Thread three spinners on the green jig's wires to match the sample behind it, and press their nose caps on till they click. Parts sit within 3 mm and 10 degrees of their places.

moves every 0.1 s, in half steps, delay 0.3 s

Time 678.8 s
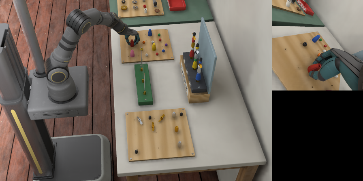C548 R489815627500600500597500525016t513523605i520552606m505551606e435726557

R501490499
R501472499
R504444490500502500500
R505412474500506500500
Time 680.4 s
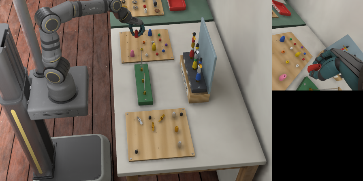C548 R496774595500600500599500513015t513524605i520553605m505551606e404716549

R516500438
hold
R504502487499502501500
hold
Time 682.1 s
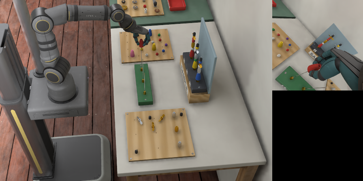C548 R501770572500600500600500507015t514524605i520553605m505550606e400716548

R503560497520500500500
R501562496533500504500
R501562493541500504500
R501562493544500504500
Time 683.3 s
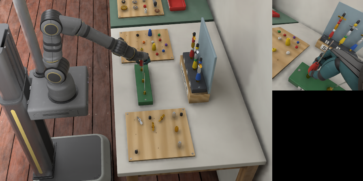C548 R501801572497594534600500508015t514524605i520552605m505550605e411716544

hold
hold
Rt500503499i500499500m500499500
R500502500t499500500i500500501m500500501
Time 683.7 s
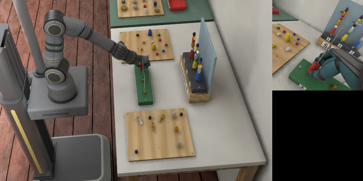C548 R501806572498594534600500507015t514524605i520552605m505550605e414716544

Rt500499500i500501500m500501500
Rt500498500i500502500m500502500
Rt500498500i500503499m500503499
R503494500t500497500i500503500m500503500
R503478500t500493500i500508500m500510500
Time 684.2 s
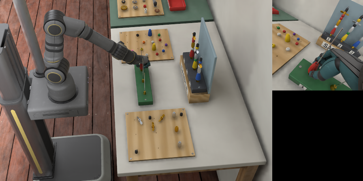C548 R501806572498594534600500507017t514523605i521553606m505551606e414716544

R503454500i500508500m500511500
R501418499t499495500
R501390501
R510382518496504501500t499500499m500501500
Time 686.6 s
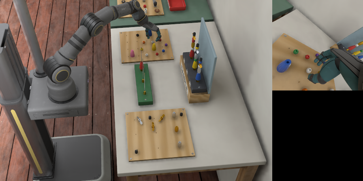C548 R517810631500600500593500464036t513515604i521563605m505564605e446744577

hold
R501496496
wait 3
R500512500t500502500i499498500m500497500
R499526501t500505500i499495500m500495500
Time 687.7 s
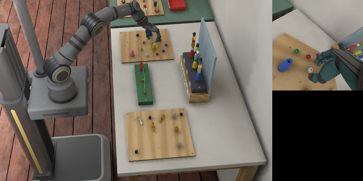C548 R517812631501600500593500464030t513518604i520560605m505560605e446744577

Rt500503500i500496500m500495500
Rt500503500i500496500m500495500
Rt500504500i500496500m500495500
Rt500504500i500496500m500494500
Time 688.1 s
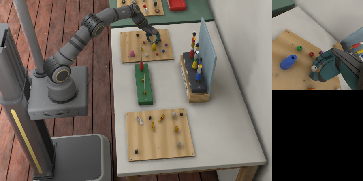C548 R517816631501600500593500464021t513522604i520555605m505554605e446746578

Rt500504500i500495500m500494500
Rt500504500i500495500m500494499
Rt500499500i500495500m500499499
Rt500503499i500500499m500499499
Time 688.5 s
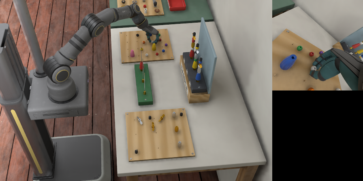C548 R517816631501600500593500464011t513526604i520551605m505548606e446746578

hold
hold
R500482497500498503500
R498460493500496503500
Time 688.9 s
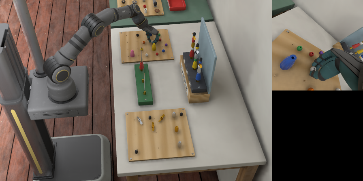C548 R517816631501600500593500464010t513525605i520548605m505546605e446746578

R493430470500490500500
R487410445500484500500
R478398422500480500500
R475398408500478500500
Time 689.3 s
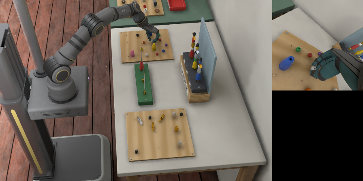C548 R517813631500600500594500466010t513526604i520550605m505547605e446745577

R473402401500478500500
R472406397500478500500
R470410393499478501500
R470414390499478501500
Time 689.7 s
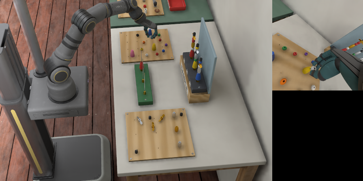C548 R513796618500600500597500477010t513526604i520550605m505547605e439731565

R469422386499478501500
R467430382499478501500
R466442377500478500500
R467454379500478500500
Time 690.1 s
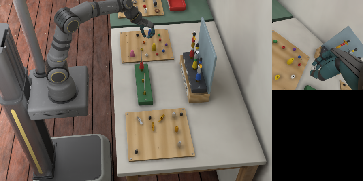C548 R509783603500600500599500488010t513526604i520550605m505547605e425720552

R473470396500482500500
R481484422499486501500
R488494455
R495500479499496501500
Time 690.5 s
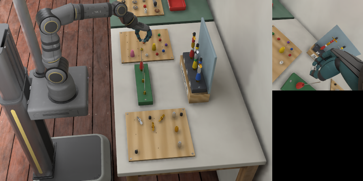C548 R503772580501600500600499502010t513526604i520550605m505547605e407716546

hold
hold
R501500499
hold
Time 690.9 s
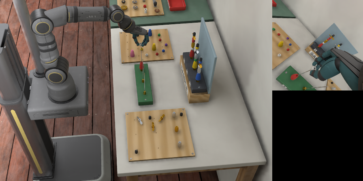C548 R501770573500600500600500507010t513526604i520550605m505547605e400716545

hold
hold
hold
R503502500
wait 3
R503506497
R504516496
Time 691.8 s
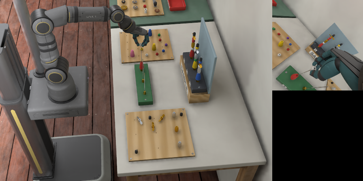C548 R501771573500600500600500507010t513526604i520550605m505547605e400716545

R503530494
R503542494504500501500
R501550496516500501500
R500554494528500502500
R501556493540500502500
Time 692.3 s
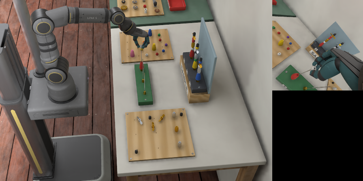C548 R501774572500600500600500507010t513526604i520550605m505547605e401716545

R501558493545500502500
R501562493541500504500
R501564493534500502500
R503560494
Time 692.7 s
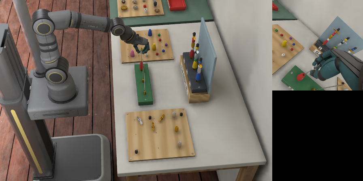C548 R501783572498599516600500508010t513526604i520550605m505547605e402715544

R501554496
R501536499
hold
hold
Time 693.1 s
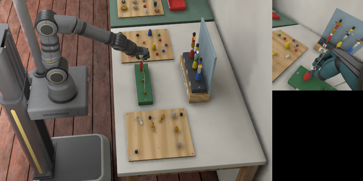C548 R501793572497594533600500508010t513526604i520550605m505547605e406716543

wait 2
R500502500t500501500m500499500
Rt501500500i500500501m500499500
Rt500499500i500501500m500501500
R501502499t500498500i500502500m500502500
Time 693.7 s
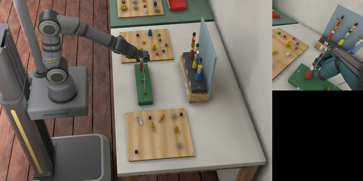C548 R501797572497594534600500508010t513526604i520550605m505547605e409716543

R501500499t500497500i500503500m500503500
R501494499t500497500i500504500m500504500
R501478499t500492500i500509500m500513500
R501456499t500490500i500511500m500515500
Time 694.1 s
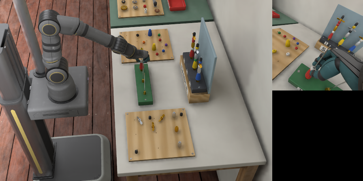C548 R501797572497594534600500508012t513525604i520551605m505548606e409716543

R501422499500502500500t499493500
R504392493497502500500
R512384467494504500500
R523392439492504500500
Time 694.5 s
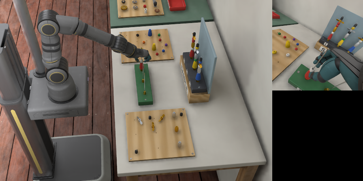C548 R501794572497594534600500508028t513518604i520559605m505559606e407716543

R536420406489506500500
R544450386489506500500
R549480375487506502500
R552500369487506502500
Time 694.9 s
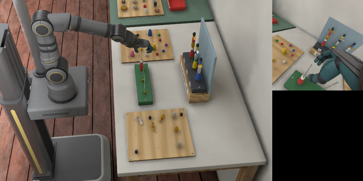C548 R503776567498595531600500506037t512515604i520564605m505564606e402715543

R552518369487506502500
R549532372487506499500
R548544376487506499500
R547552378487506499500
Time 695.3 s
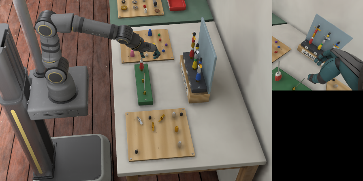C548 R511770548498597525600501503037t512514604i520564605m505565606e408716542

R547558381487508499500
R545564382487508499500
R545568385487506499500
R544570386486506500500
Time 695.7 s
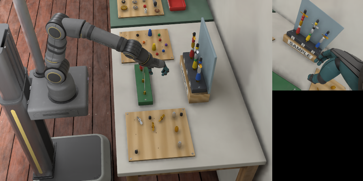C548 R518776529499598519600501500037t512514604i520564605m505565606e420718539

R544574386486506500500
R544576389487506499500
R542578391487506499500
R538574398489506500500
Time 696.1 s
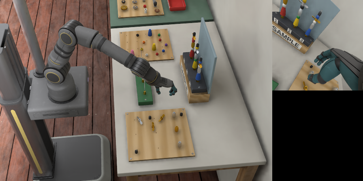C548 R527788506499599511600501496037t512514604i520564605m505565606e433723534

R533562415490506499500
R525546437493504499500
R515526464
hold
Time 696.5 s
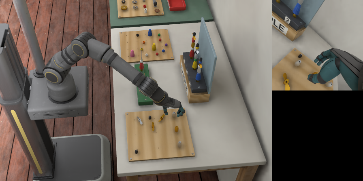C548 R534801487499600504600501492037t512514604i520564605m505565606e444733526

hold
hold
hold
hold
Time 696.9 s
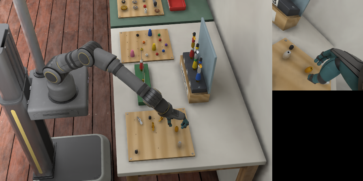C548 R537807479500600501600500490037t512514604i520564605m505565606e449739521

hold
R499498501
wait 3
R503514503t500503500i500497500m500496500
R503528506499502501500t500506500i500495500m500494500
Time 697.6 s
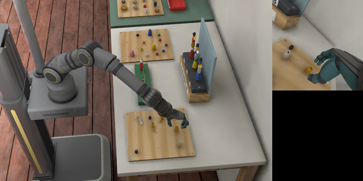C548 R537807479500600501600500490037t512514604i520564605m505565606e449739522

R503540506i500495500
R503538503t500505500i500495500m500494500
R501526501t500504500i500495500m500494500
Rt500504500i500495500m500494500
Rt500504500i500495500m500494499
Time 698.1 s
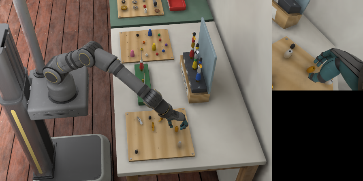C548 R537811480499600500599501490028t513519604i520560605m505560606e450740522

Rt500504500i500495500m500494499
Rt500504500i500495500m500494500
Rt500505500i500495500m500495500
Rt500499500i500495500m500501500
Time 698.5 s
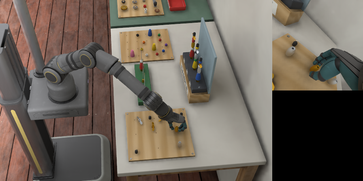C548 R538814480499600500599501489019t513523605i520555605m505553606e450741521

Rt500499500i500494500
Rt500506498i499498499m500496498
hold
Ri499500499
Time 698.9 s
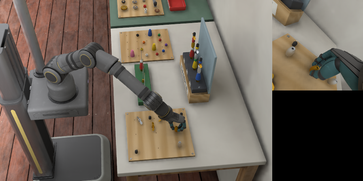C548 R538814480499600500599501489012t513525605i520549606m506550606e450741521

hold
R500490500
R499472501
R493448518500498500500
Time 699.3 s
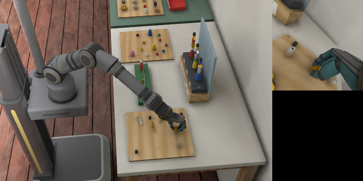C548 R538814480499600500599501489011t513526604i520548605m506549606e450741521

R482428547500496500500
R473416574500494500500
R463414592500494500500
R459418602500494500500
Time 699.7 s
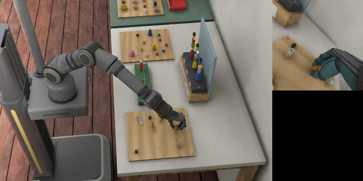C548 R537811480500600500599500489011t513526604i520548605m506550606e449739522

R458424609500494500500
R456428614500494500500
R456430614501494501500
R455434615501492501500
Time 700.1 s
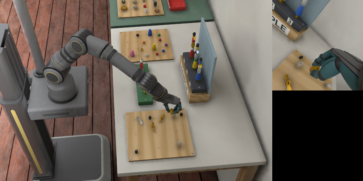C548 R532796495500600500600500493011t513526604i520548605m506550606e440728531

R455436615
R453440617501494501500
R453444619501494501500
R453450619500492500500
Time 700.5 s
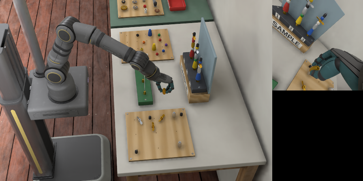C548 R524784514500600500600500497011t513526604i520548605m506550606e427720539

R453454622500492500500
R452460624
R452468626501494501500
R452476626501494501500
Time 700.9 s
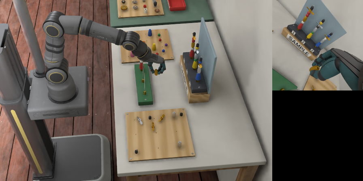C548 R517776531500600500600500500011t513526604i520548605m506550606e413716542

R452486626501494501500
R456492611500494500500
R464498588
R478500557
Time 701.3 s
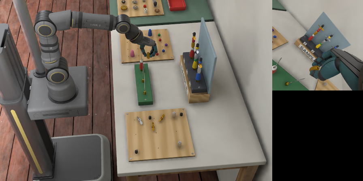C548 R508769555500600500600500504011t513526604i520548605m506550606e404715542

R490502530501498501500
hold
hold
hold
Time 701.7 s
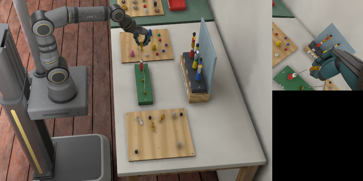C548 R502768570501600499600500507011t513526604i520548605m506550606e401716543

hold
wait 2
R501500496
hold
hold
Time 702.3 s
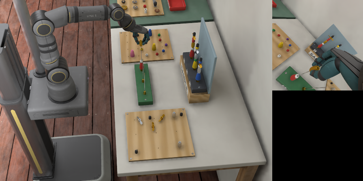C548 R501769573500600500600500507011t513526604i520548605m506550606e401715543

hold
hold
R501508499
R501518499
R503534500
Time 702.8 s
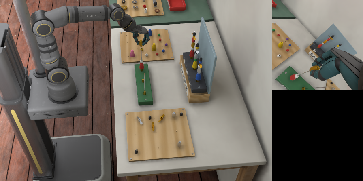C548 R501769573500600500600500507011t513526604i520548605m506550606e401716543

R503548500
R503572500
R501588499
R501586499
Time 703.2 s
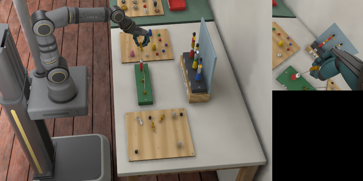C548 R501772573500600500600500507011t513526604i520548605m506550606e401715543

R501570499
R501542499
hold
R500506500
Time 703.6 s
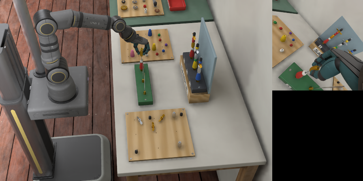C548 R501786573500600500600500507011t513526604i520548605m506550606e404715544

hold
hold
hold
R501500499t500502500i500499500m500498500
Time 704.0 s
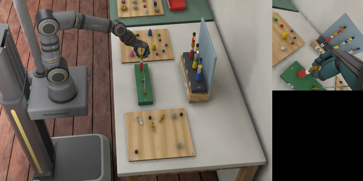C548 R501790573500600500600500507011t513526604i520548605m506550606e406716544

Rt501500500i500499500m500499500
R501502499t500499500i500501500m500501500
Rt500499500i500502500m500502500
R501500499t500498500i500503500m500503500
R501494499t500497500i500504500m500503500
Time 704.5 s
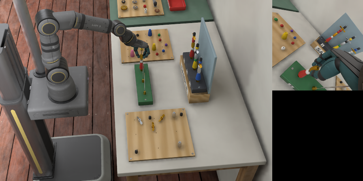C548 R501790573500600500600500507012t513525605i520548606m506550606e406716544

R501478499t500492500i500511500m500509499
R503460503t500491500i500513500m500511499
R517454525500506500500t500494500i500510500
R532462551500512500500
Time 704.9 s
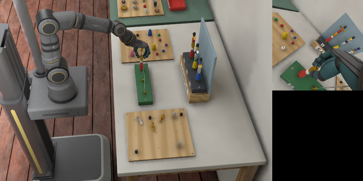C548 R501790573500600500600500507017t513523605i520551606m506553606e406716544

R549504576499518501500
R558546587500520500500
R559580591500520500500
R558592593501520499500
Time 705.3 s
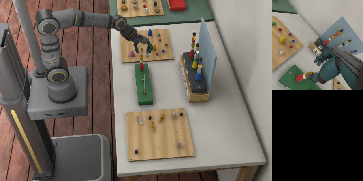C548 R503783576500600500600500504035t513515605i520563606m506563605e407716545

R555598590501520499500
R553598586501520499500
R545582569500516497500
R533562549499512499500
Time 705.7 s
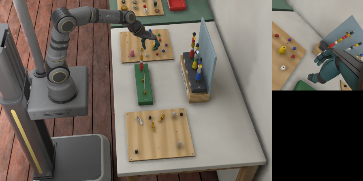C548 R513793591499600500600501493036t513515605i520564606m506564605e424719552

R517536528
hold
hold
hold
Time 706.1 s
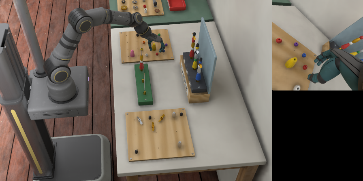C548 R520808604499600499598500483036t513515605i520564606m506564605e437728563

hold
R503512500501500499500t500507500i500494500m499495500
R504526501
R504536501t500507500i500494500m500495500
R503534500t500506500i500494500m500495500
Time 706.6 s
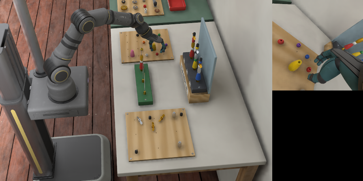C548 R521810606500600499598500482036t513515605i520564606m506564605e438730565

R501524499t500505500i500494500m500495500
Rt500504500i500493500m500495500
Rt500505500i500493500m500495500
Rt500505500i500493500m500495500
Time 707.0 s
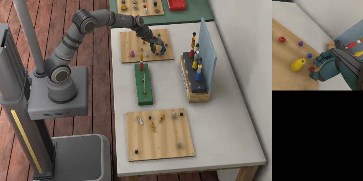C548 R522815606500600500598500481022t513523605i520557606m505558605e440732566

Rt500505500i500493500m500495500
Rt500500499i499498499m500495500
Rt500504498i499496498m500499499
Rt500506498
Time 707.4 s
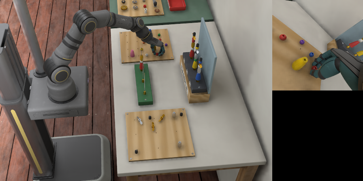C548 R522816606500600500598500481010t513528605i521549606m505552605e440732567

hold
hold
R500482497t502505499
R499462496
